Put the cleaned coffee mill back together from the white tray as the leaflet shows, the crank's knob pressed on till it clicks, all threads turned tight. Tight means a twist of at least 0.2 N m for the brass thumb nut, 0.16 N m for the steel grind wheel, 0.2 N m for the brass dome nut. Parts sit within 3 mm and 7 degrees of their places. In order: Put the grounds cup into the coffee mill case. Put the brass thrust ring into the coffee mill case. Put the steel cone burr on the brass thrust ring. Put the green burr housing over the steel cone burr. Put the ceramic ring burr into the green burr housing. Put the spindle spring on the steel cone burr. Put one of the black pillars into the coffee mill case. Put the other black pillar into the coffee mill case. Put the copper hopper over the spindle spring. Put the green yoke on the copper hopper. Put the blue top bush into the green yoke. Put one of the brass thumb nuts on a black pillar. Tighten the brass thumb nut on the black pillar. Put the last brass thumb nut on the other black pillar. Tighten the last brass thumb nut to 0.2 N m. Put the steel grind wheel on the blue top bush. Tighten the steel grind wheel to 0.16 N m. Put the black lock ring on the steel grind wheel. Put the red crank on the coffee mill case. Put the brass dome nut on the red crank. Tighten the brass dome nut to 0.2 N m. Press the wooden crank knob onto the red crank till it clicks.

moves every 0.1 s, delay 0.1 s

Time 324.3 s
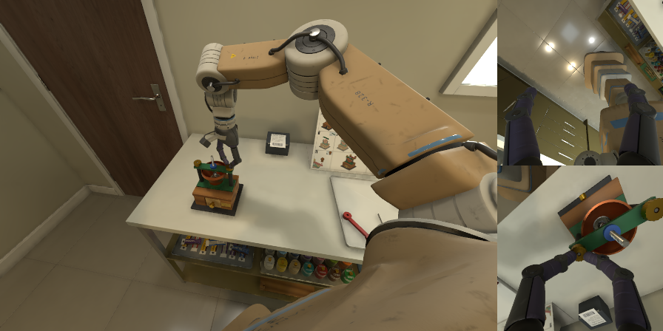C542 R483600362500600500431500573009t500487644i500513644e528518334 L396538245500600500581500559126t500575646i500426647e413474191 E464542

hold
R502503499500512500500e498501500
R502503499500521500500
R501503499500516500500
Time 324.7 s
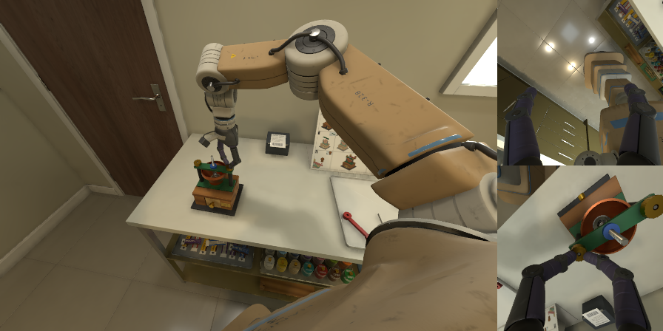C542 R483600362500600500437500577009t500487644i500513644e528518334 L396538245500600500581500559126t500575646i500426647e413474191 E464542

hold
R501503499500502500500
hold
R502503500500503500500
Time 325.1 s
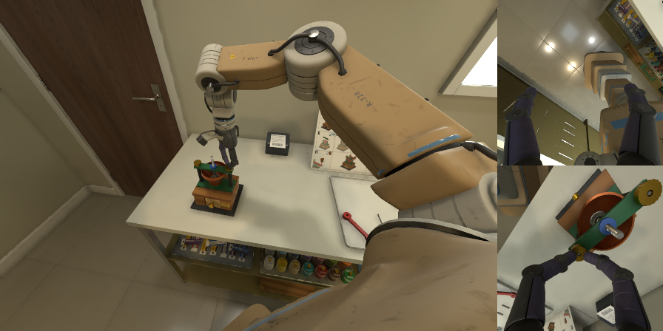C542 R483600362500600500448500585009t500487644i500512644e528518334 L395538245500600500581500559126t500575646i500426647e412474191 E464542

R502503500500512501500
R502503500500520500500
R502503500500516500500
hold
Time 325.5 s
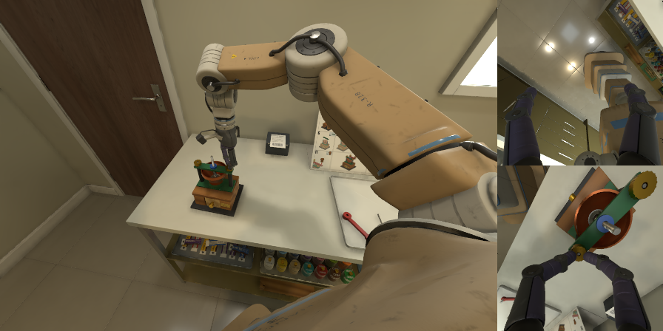C542 R483600362500600500460500592009t500487644i500512644e528519334 L395538245500600500581500559126t500575646i500426647e412474191 E464542

hold
hold
Rt500522488i500467480
Rt500509496i500483492
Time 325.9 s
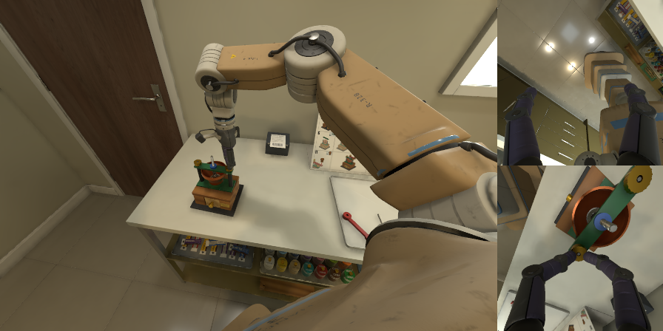C542 R483600362500600500466500594009t500486644i500512644e528519334 L395538245500600500581500559126t500575646i500426647e412474191 E464542

Rt500494501i500504500
R502503500500501500500t500489502i500512502
Rt500487503i500515503
Rt500486503
Rt500486504i500505501
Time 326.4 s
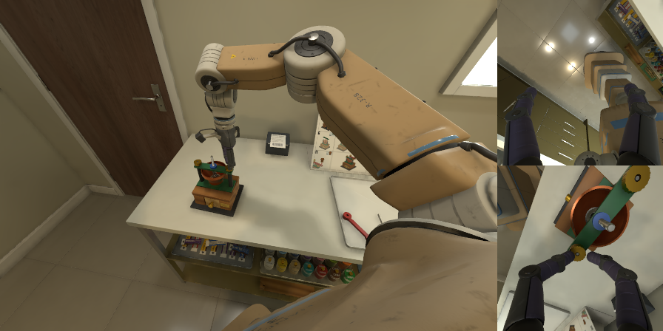C542 R483600363500600500467500594020t500483643i500520646e528520334 L396538245500600500581500559126t500575646i500426647e413474191 E464542

Rt500485504
Rt500484504i500499500
Rt500484504
Rt500501500
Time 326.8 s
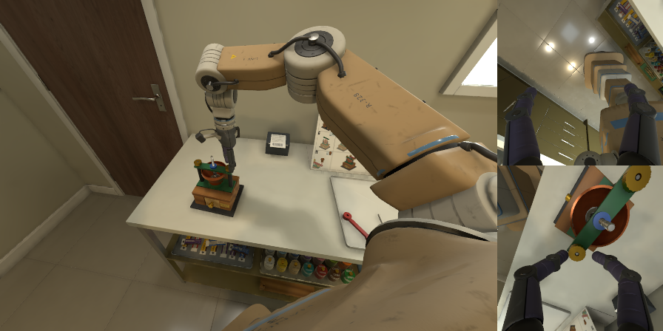C542 R483601362500600500467500594040t500468647i500525647e528520334 L396538245500600500581500559126t500575646i500426647e413474190 E464542

Rt500507499
Rt500508499
R501495498t500504499i500501500
R501490498e497490495
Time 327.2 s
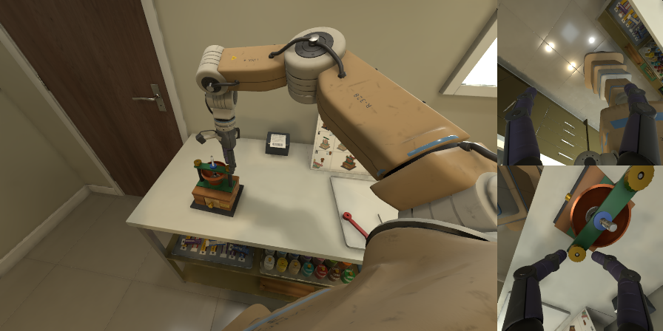C542 R483601362500600500467500594035t500473647i500525647e528520334 L396538245500600500581500559126t500575646i500426647e413474190 E464542

R501489498e497490495
hold
hold
R501499499
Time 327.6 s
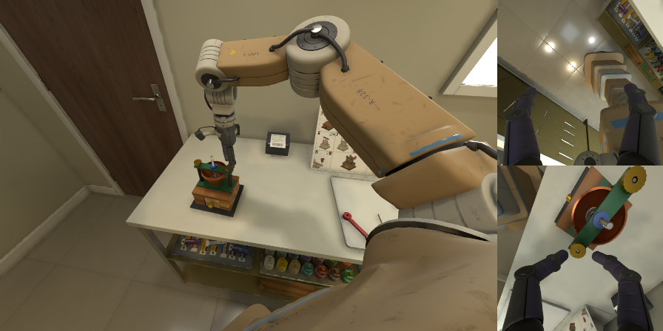C542 R483598362500600500466500594035t500474646i500526647e528517333 L396538245500600500581500559126t500575646i500426647e413474190 E464542

hold
hold
Rt500497501i500502501
Rt500486504i500514503
R502499499t500469504i500531503
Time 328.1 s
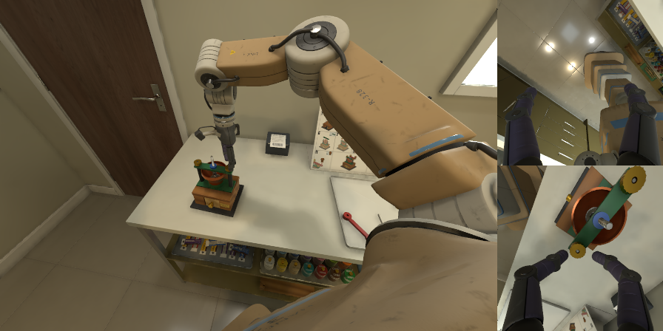C542 R483598362500600500466500594035t500474646i500526647e528517333 L396538245500600500581500559126t500575646i500426647e413474190 E464542

Rt500461500i500540500
Rt500468497i500536497
Rt500481496i500522496
Rt500490497
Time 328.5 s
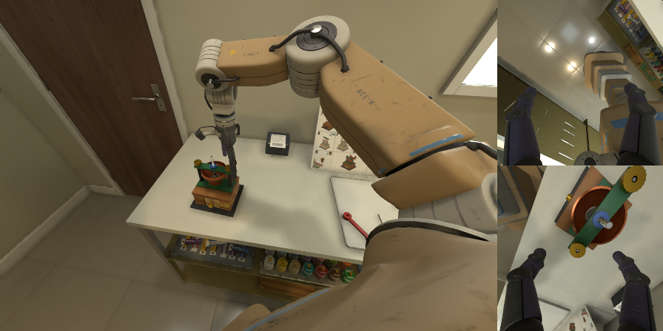C542 R483598362500600500466500594113t500435649i500564650e528517333 L396538245500600500581500559126t500575646i500426647e413474190 E464542

Rt500495498
hold
R506500499t500510500i500491499
R519503502500498500500t500514500i500488499
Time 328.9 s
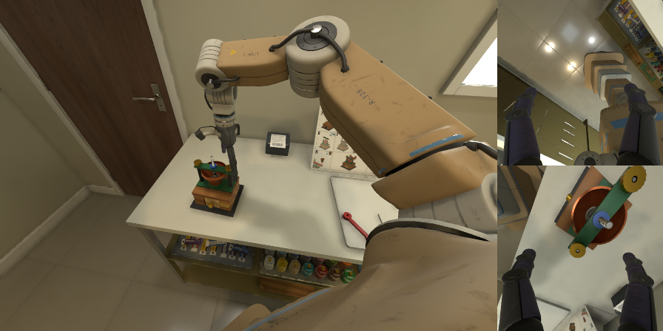C542 R483598362500600500466500594126t500425646i500574647e528517333 L396538245500600500581500559126t500575646i500426647e413474190 E464542

R535507505500496500500t500513500i500489499
R550511507500494500500t500508500i500489500
R559513508500493500500t500506500i500488500
R562513508500493500500t500505500i500488500
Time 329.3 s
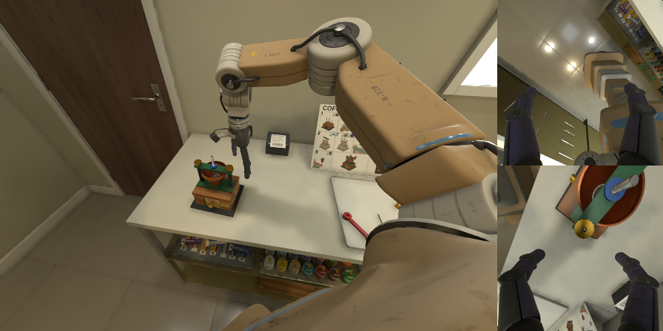C542 R496601364500600500462500592103t500440646i500560646e541517337 L396538245500600500581500559126t500575646i500426647e413474190 E464542

R560513508500493500500t500505500i500488500e549505503
R561513508500493500500t500506500i500488495e546506500
R560513509500493500500t500507500i500488491e544507497
R560513509500493500500t500508500i500487485
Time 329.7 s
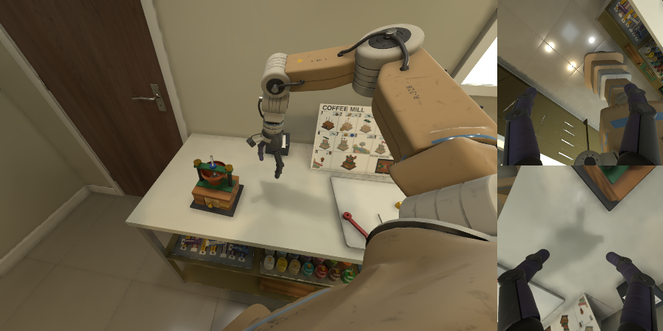C542 R521607368500600500452499588081t500447646i500545646e563519339 L396538245500600500581500559126t500575646i500426647e412474190 E464542

R559513508500493499500t500508497i500496493
R559513508500493499500t500508494i500497493
R559513508500494499500t500508491i500499497
R560513508500494500500t500508491i500498497
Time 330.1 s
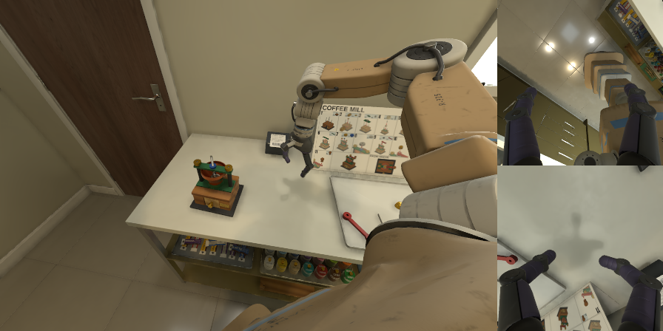C542 R545613372499600500444500583060t500457644i500534634e581524336 L396538245500600500581500559126t500575646i500426647e412474190 E464542

R559512508501494500500t500504494e527519490
R559512509501494499500t500503495e524519490
R559513508501494499500t500502496e517517492
R559513508500494499500t500503496e511514495
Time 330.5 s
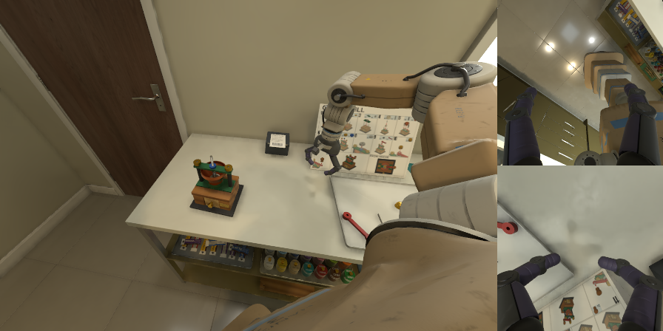C542 R570619376499600500437499578051t500465634i500532631e594531331 L395538245500600500581500559126t500575646i500426647e412474190 E464542

R558513508500494499500t500502502i500495498e505513499
R558514509501494499500t500499503i500500499e498514502
R548516508501494499500t500501499e491515507
R530520504t500501497i500502501e489517508
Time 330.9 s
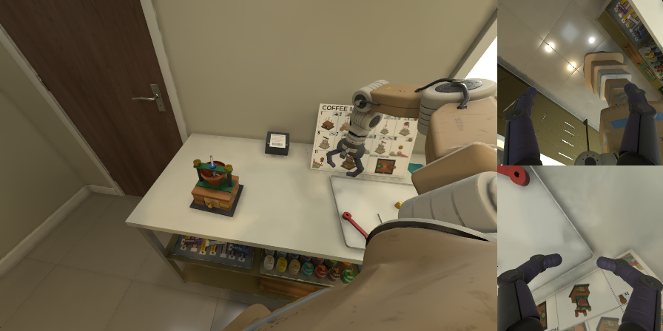C542 R595626380499600499430500572046t500467634i500530630e597537330 L395538245500600500581500559126t500575646i500426647e412474190 E464542

R514521502t500501497
R504512500t500500498
Rt500500499
hold
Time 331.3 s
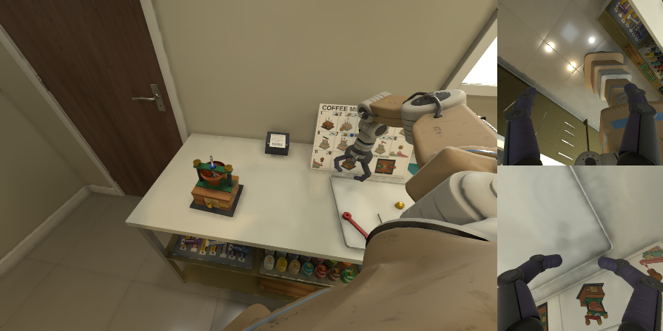C542 R604634382500600499428500570048t500468631i500532631e593543332 L395538245500600500581500559126t500575646i500426647e412474190 E464542

hold
hold
hold
R498498498
R497498498
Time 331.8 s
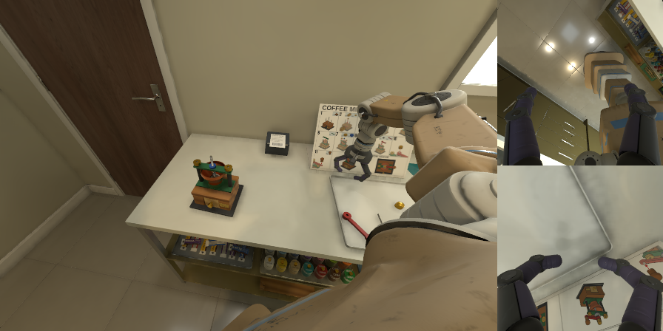C542 R604634382500600500428500570048t500468630i500532631e594543332 L395538245500600500581500559126t500575646i500426647e412474190 E464542

hold
hold
hold
B496497495
B486490483
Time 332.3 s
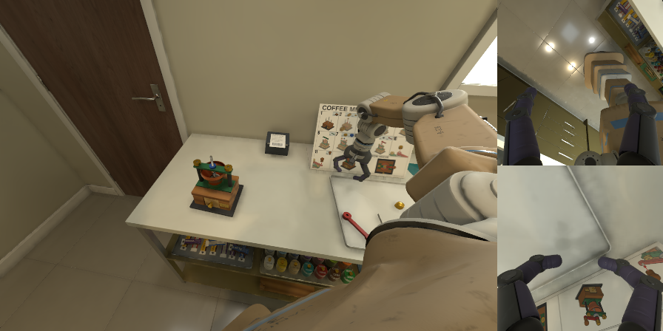C542 R603634382500600500428500570048t500468630i500532631e594543332 L395538245500600500581500559126t500575646i500426647e412474190 E464542

B475482470
B467476463
B467476462
B472480467
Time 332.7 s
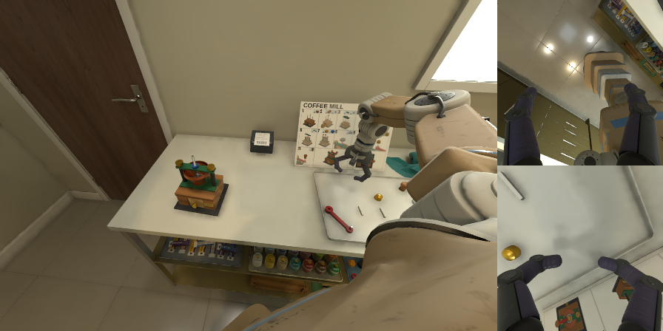C542 R604633381500600500428500570048t500468630i500532631e595543331 L396538244500600500581500559126t500575646i500426647e413474189 E464542

B484488480
B493492490
B495487488
B492476477
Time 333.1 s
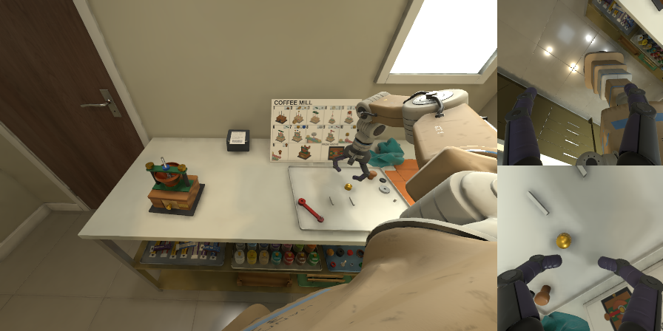C542 R602633382500600500428500570048t500468630i500532631e593542332 L394538245500600500581500559126t500575646i500426647e410474191 E464542

B488467468
B486462464
B487465467
B490473474
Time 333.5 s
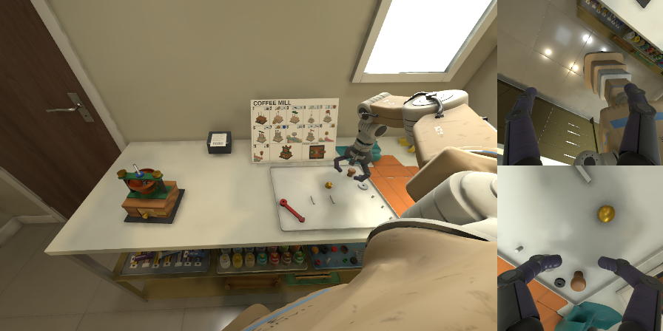C542 R604634382500600500428500570048t500468630i500532631e594543331 L396538245500600500581500559126t500575646i500426647e412474190 E464542

B495485486
hold
hold
hold
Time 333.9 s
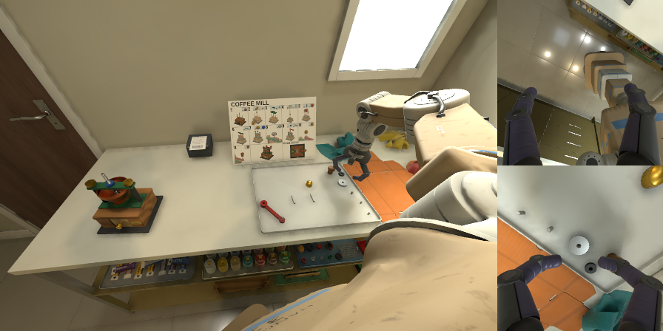C542 R602634382500600500428500570048t500468630i500532631e593542331 L394538245500600500581500559126t500575646i500426647e410474190 E464542

hold
hold
hold
hold
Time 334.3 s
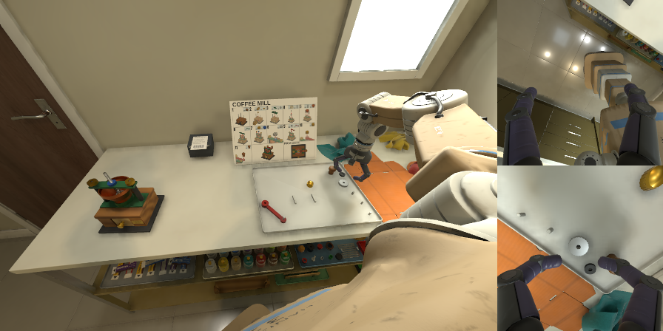C542 R603634382500600500428500570048t500468630i500532631e594543332 L395538245500600500581500559126t500575646i500426647e412474190 E464542

R500508497
R501520497 L500499498
R501526497
R501524498
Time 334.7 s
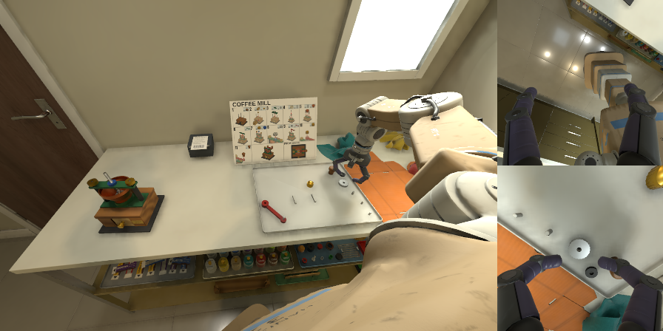C542 R603638382500600500428500570048t500468630i500532631e593545332 L395538245500600500581500559126t500575646i500426647e412474191 E464542

R501518498
R500511498
R500505498
hold
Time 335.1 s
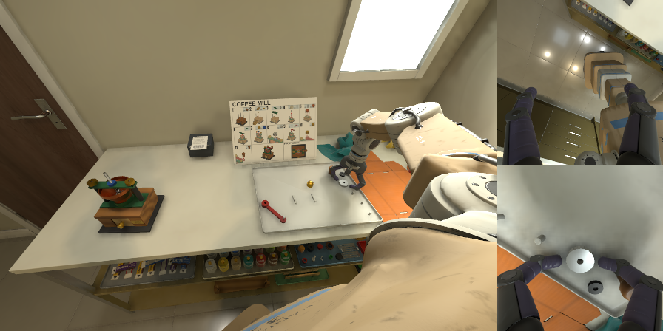C542 R604647381500600500428500570048t500468630i500532631e590550333 L395538245500600500581500559126t500575646i500426647e412474190 E464542

hold
hold
Rt500511500i500489500
hold
Rt500507500
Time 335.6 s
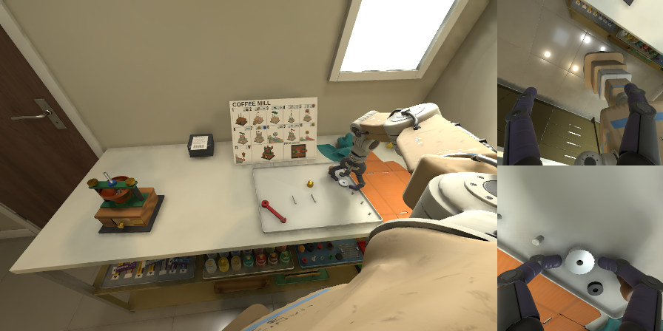C542 R604647382500600500428500570044t500469630i500531630e590551333 L395538245500600500581500559126t500575646i500426647e412474191 E464542

Rt500498500i500499500
Rt500501499i500495498
Rt500505497i500490495
Rt500509496i500486494
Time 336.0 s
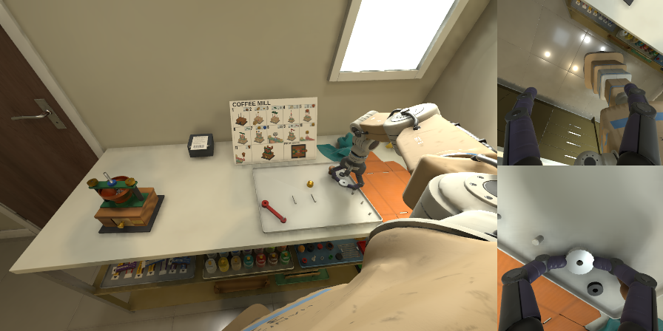C542 R604647382500600500428500570032t500475629i500524630e590551333 L395538245500600500581500559126t500575646i500426647e412474191 E464542

hold
R499495499t500510497i500486495
R499491499
R498489498501498500500t500510496
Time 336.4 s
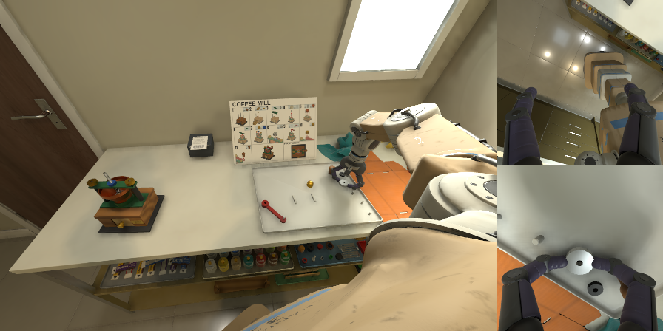C542 R604647382500600500428500570030t500476630i500523630e590550333 L395538245500600500581500559126t500575646i500426647e412474190 E464542

R494489497501494500500i500485494
R487488495500486500500
R478486494500476500500
R472485492500470500500
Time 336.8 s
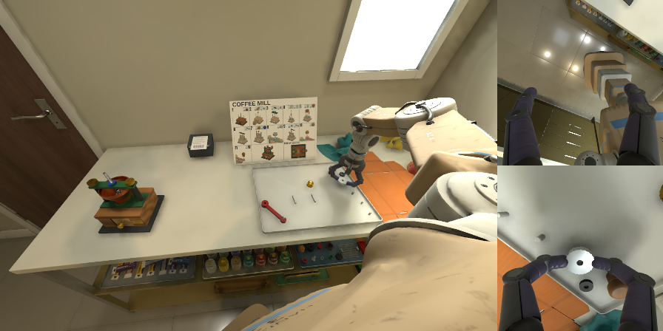C542 R600643381500600500419500559030t500476630i500523630e593547332 L395538245500600500581500559126t500575646i500426647e412474190 E464542

R467484491500465500500
R466484491500464500500
R467484492500464500500
R468484492499465500500
